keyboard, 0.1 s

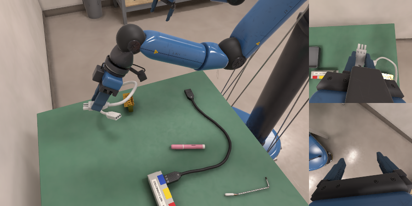R 29 638 1220, -35 93 -10, -82 -25 51, 94. L -175 513 449, -51 83 -22, -19 15 97, 29. Base. Camera 741, 0 75 66, 100 1 0

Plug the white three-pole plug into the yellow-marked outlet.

L> d13 r8 s14 q1 x29
